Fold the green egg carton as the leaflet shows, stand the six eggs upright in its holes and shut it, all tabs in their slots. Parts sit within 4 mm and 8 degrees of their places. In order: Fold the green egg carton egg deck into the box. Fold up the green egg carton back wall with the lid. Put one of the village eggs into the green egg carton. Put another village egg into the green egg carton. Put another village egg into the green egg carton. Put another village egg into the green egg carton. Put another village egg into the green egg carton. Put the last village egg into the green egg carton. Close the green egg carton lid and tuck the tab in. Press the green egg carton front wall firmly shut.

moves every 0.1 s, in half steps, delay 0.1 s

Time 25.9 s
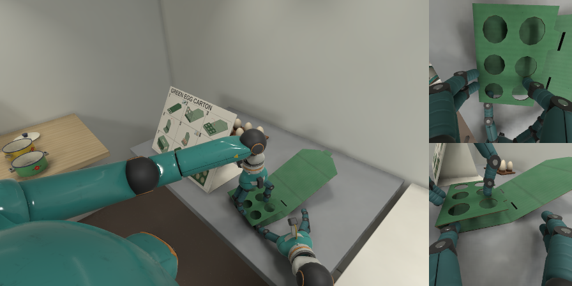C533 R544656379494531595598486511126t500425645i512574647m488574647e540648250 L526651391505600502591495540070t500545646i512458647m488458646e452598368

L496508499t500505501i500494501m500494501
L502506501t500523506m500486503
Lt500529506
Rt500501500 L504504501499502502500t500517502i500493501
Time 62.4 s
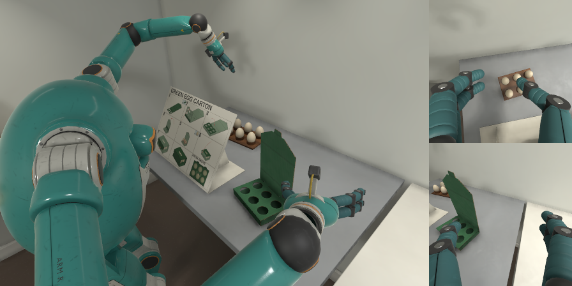C533 R553598350550536579587485452126t500425645i512574647m488574646e460597271 L514584533548584525546500411052t500535645i512466646m488466646e413543534

B503508492
B502505495
hold
hold
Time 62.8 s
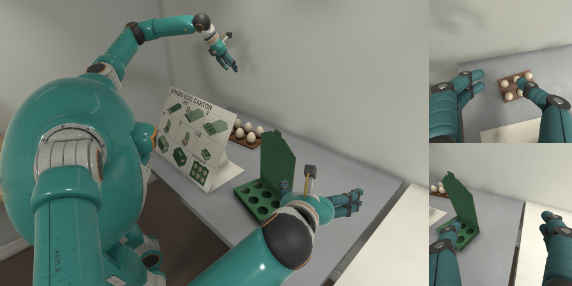C533 R552598350552536578585485450126t500425645i512574647m488574646e457597273 L518584534549584524543500410052t500535645i512466646m488466646e416543538

hold
hold
hold
L503528497
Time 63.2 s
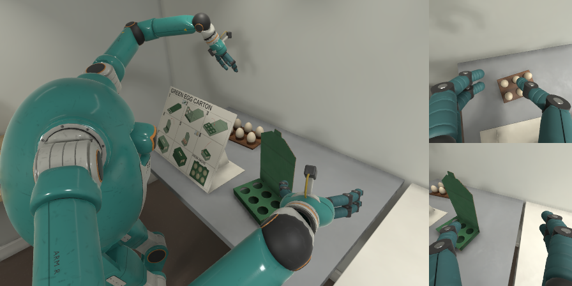C533 R552598350552536578585485450126t500425645i512574647m488574646e457597273 L518584534549584524544500410052t500535645i512466646m488466646e416543538

L507558494
L510576491500502500500
L511584489
L511590489
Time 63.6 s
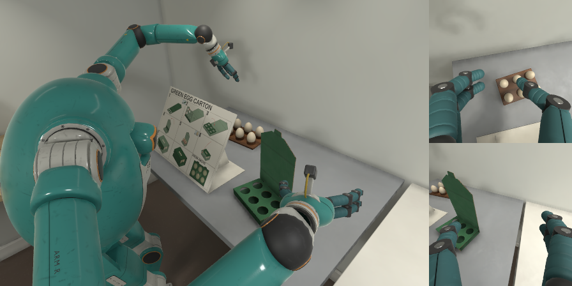C533 R552598350552536578585485450126t500425645i512574647m488574646e457597273 L519595532549584523543500410052t500535645i512466646m488466646e418546539

L511590489500502500500
L510590491
L510590491e526526499
L510590491e527524497
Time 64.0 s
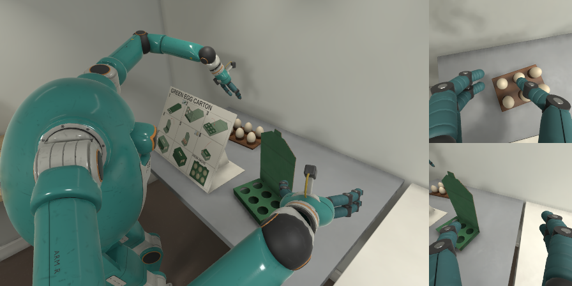C533 R552598350552536578585485450126t500425645i512574647m488574646e457597273 L521617530549584523542500409052t500535645i512466646m488466646e422552539

L510586491500502500500
L505578493
L501568496
L502536501
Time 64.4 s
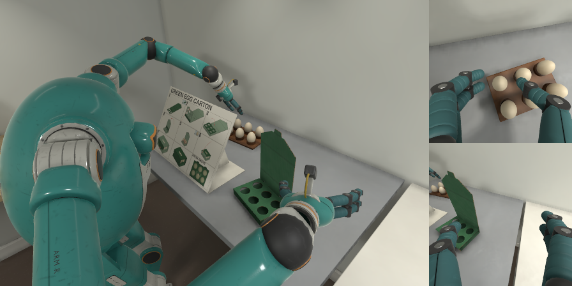C533 R552598350552536578585485450126t500425645i512574647m488574646e457597274 L523636528549584522541500409052t500535645i512466646m488466646e427559539

hold
hold
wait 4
L498498499
hold
